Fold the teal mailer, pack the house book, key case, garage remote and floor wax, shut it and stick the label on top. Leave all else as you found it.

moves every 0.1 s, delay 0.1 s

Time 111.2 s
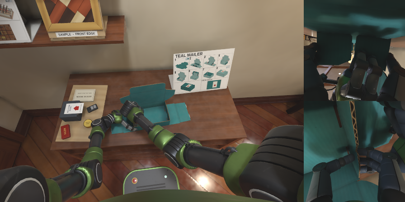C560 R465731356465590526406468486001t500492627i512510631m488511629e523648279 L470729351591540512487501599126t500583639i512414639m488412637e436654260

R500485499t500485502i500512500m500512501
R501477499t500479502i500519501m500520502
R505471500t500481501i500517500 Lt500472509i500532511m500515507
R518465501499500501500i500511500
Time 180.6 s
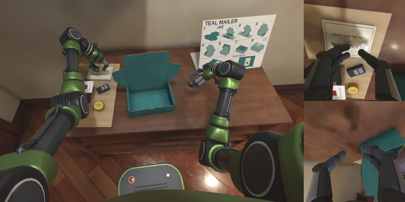C560 R553664375439578514463487408040t500471646i512528647m488528647e557652275 L424669403498600509600503498026t500522646i512478647m488480647e424619314

Lt500526500i500473500m500468500
Lt500525499i500471499m500469499
Lt500528499i500476500m500472499
Lt500527495i500476495m500474495
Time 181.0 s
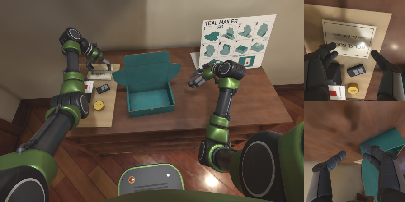C560 R553664375439578514463487408040t500471646i512528647m488528647e557652275 L424669403498600509600503498092t500555647i512445647m488446648e424619314

Lt500527489i500477491m500473489
Lt500527485i500474487m500474487
Lt500522485i500475485m500478486
Lt500514490m500485490
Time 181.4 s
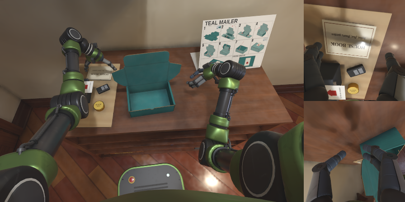C560 R553664375439578514463487408040t500471646i512528647m488528647e557652275 L424669403498600509600503498126t500589637i512414640m488413639e424619314

hold
L499500499t500496502i500503501m500504501
L496501499t500495503m500504502
L493502499500501500500i500505503m500505503
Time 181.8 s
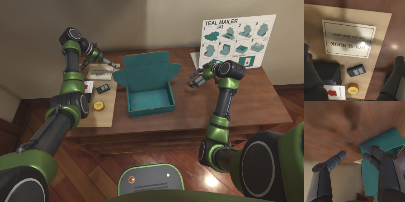C560 R553664375439578514463487408040t500471646i512528647m488528647e557652275 L424669403498600509600503498126t500601628i512399630m488400631e424619314

L491502499t500495503i500505503m500504502
L491503498t500497502i500502501m500503502
L491504498500501500500t500499501m500501500
L492506499t500496503i500502501m500503502
